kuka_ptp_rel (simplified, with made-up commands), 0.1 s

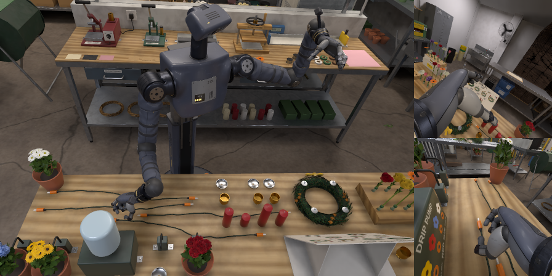R joints 1 10 15 107 -39 -114 127, 354 -499 50, 25 -41 -88, -86 -52 -1, 16, tips 18 25 106, 17 69 108, 6 43 74, -10 40 66, -21 39 59. L joints 29 66 45 118 94 -88 72, 387 381 605, 48 -78 -40, -88 -44 -19, 96, tips 15 12 123, 21 -106 124, 4 -106 125, -13 -107 122, -28 -104 102. Torso joints 796. Base. Camera 993 -514 1114, -60 38 -71, 48 88 7

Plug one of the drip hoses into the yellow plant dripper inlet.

R: PTP_REL {A1 2.64, A2 -2.42, A3 2.65, A4 -2.29, A5 -3.73, A6 -0.23, A7 0.74}
R: GRIP(15.4)
L: PTP_REL {A1 -0.02, A2 -0.04, A3 0.01, A4 -0.03, A5 -0.02, A6 -0.01, A7 -0.06}
